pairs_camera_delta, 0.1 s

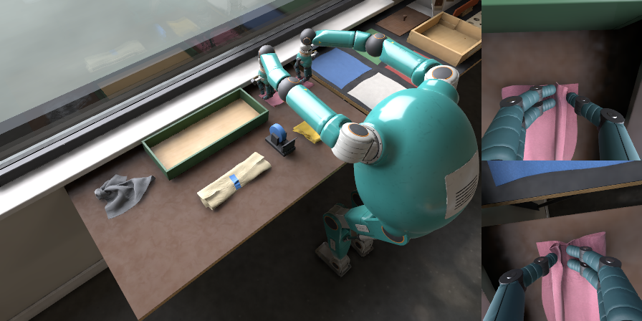R 309 -424 1688, 1 59 81, 56 67 -49, 13, tips 0 -15 143, 12 15 146, -12 16 145. L 118 -327 1623, 2 59 81, -56 -66 50, 15, tips 0 15 144, 12 -17 145, -12 -17 146. Base. Camera 1119, -2 -60 -80

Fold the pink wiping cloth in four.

R: position x=+0 y=+0 z=+0 grip=-5 thumb thumb_x=+0 thumb_y=+2 thumb_z=+0 index index_x=+0 index_y=-4 index_z=+0 middle middle_x=+0 middle_y=-2 middle_z=+0 | L: position x=+0 y=+1 z=+1 grip=-6 thumb thumb_x=+0 thumb_y=-3 thumb_z=+0 index index_x=+0 index_y=+3 index_z=+0 middle middle_x=+0 middle_y=+3 middle_z=+0 | base forward=+0 left=+0 turn_left=+0.0
